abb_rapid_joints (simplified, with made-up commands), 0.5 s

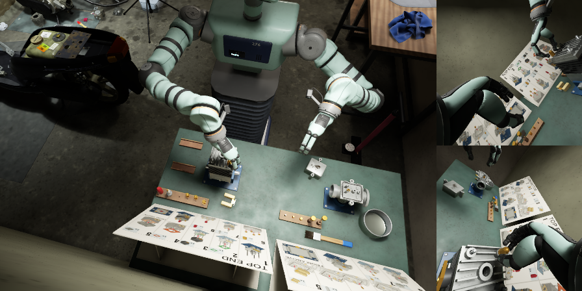R joints 97 34 -55 77 103 -84 35, 595 37 207, 0 -1 -100, 62 79 0, 17, tips 13 25 104, 20 55 105, 5 55 105. L joints 38 64 6 132 84 -92 60, 508 259 242, 41 -13 -90, -86 26 -43, 37, tips 12 -14 105, 17 -64 105, 4 -64 106. Torso joints 187. Base. Camera 933 93 969, -45 -12 -89, -24 97 -1
T_ROB_R: MoveAbsJ [97.1,33.5,-54.9,76.9,103.4,-84.3,35.2], v10, fine, tool0;
T_ROB_R: g_MoveTo 17.1;
T_ROB_R: Set_thumb [13.1,25.3,104.0];
T_ROB_R: Set_index [19.7,55.3,104.7];
T_ROB_R: Set_middle [5.1,54.7,104.8];
T_ROB_L: MoveAbsJ [38.2,64.0,6.1,131.7,83.9,-92.0,59.9], v10, fine, tool0;
T_ROB_L: g_MoveTo 37.2;
T_ROB_L: Set_thumb [12.5,-14.3,104.8];
T_ROB_L: Set_index [17.2,-64.1,105.5];
T_ROB_L: Set_middle [3.6,-64.2,105.5];
Set_torso [186.5];
Set_base [0.0,0.0,0.0];

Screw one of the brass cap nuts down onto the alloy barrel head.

T_ROB_R: MoveAbsJ [97.8,24.0,-45.3,52.2,128.9,-101.4,-13.6], v200, fine, tool0;
T_ROB_R: g_MoveTo 4.5;
T_ROB_R: Set_thumb [13.1,31.6,104.2];
T_ROB_R: Set_index [20.2,48.9,104.9];
T_ROB_R: Set_middle [5.1,46.1,105.2];
T_ROB_L: MoveAbsJ [38.4,64.1,5.9,131.9,83.9,-92.2,60.3], v10, fine, tool0;
T_ROB_L: g_MoveTo 37.1;
T_ROB_L: Set_thumb [12.3,-14.3,104.8];
T_ROB_L: Set_index [17.2,-64.2,105.4];
T_ROB_L: Set_middle [3.6,-64.3,105.5];
